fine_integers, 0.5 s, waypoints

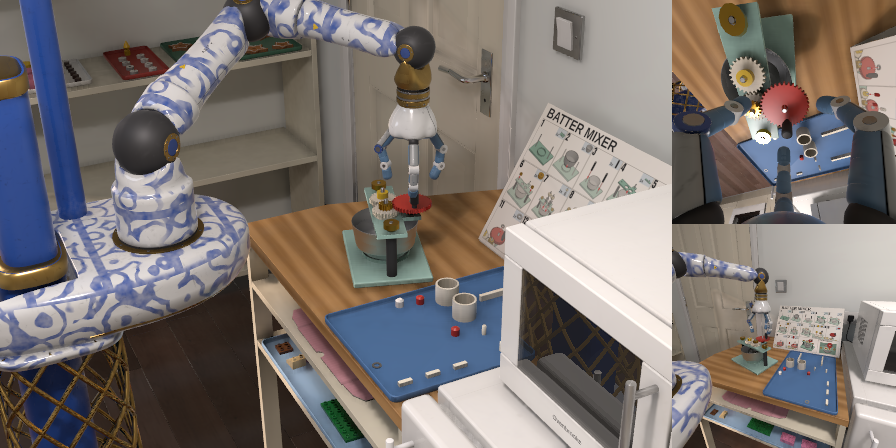R 529 -62 979, -1 2 -100, 57 -82 -3, 82, tips 0 -49 146, 42 24 147, -43 24 146. Base. Camera -266 -1564 1753, 35 82 -45, 91 -41 -4
52945,-6222,97917,-29723,-9358,109,8214,0,-4923,14637,4250,2446,14662,-4252,2426,14641,0,0,0

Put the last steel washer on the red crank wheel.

52925,-6177,99468,-29704,-9346,153,8278,0,-4941,14637,4270,2411,14662,-4374,2474,14641,1,2,2
